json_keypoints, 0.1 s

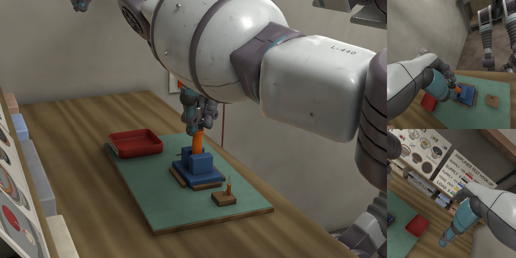R 535 -450 315, 0 0 -100, 100 0 0, 119, tips 21 -14 152, 30 130 154, 6 130 155. L 490 -203 125, 0 0 -100, 85 52 0, 21, tips 21 -37 153, 34 -78 155, 9 -79 155. Camera 963 510 451, -51 -78 -37, -84 54 2
{"right": {"points": [535.0, -449.9, 435.0, 465.5, -449.9, 315.0, 604.5, -449.9, 315.0], "thumb": [21.3, -13.5, 151.9], "index": [30.0, 129.6, 153.6], "middle": [5.7, 130.2, 154.5]}, "left": {"points": [490.2, -203.0, 245.4, 507.4, -192.5, 125.4, 472.6, -213.7, 125.4], "thumb": [21.4, -37.1, 153.4], "index": [34.2, -78.0, 154.8], "middle": [9.3, -78.5, 154.6]}}

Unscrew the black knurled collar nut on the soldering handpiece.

{"right": {"points": [535.0, -449.8, 435.0, 465.5, -449.8, 315.0, 604.5, -449.8, 315.0]}, "left": {"points": [490.2, -203.0, 245.4, 503.1, -194.4, 125.4, 477.0, -211.9, 125.4], "thumb": [21.4, -42.1, 153.4], "index": [33.2, -72.0, 154.8], "middle": [9.3, -73.5, 154.6]}}
